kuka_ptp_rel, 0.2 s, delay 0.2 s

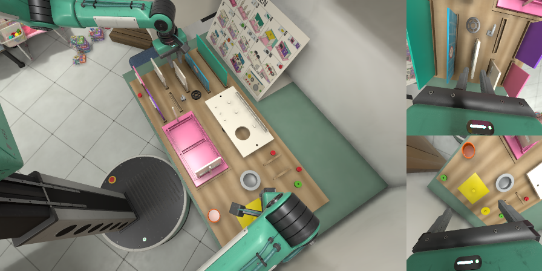R joints -5 28 5 106 29 -101 40, 426 -428 991, -1 0 -100, 59 81 0, 110. L joints 24 28 -46 90 36 -88 125, 527 197 942, 1 0 -100, -100 8 -1, 27. Torso joints 940. Base. Camera 320 -348 1620, 16 32 -93, 81 -58 -6

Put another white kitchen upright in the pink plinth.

L: PTP_REL {A1 -0.38, A2 -0.76, A3 -0.28, A4 -2.37, A5 -0.72, A6 1.95, A7 -0.80}
